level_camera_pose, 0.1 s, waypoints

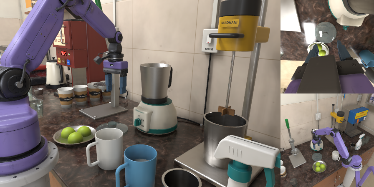R -102 222 867, 0 100 0, 84 0 -54, 64. Camera 1236, 0 27 96, 100 -1 0
R475556467500600500584500446064

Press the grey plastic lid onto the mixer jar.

R473570467500600501584500446064
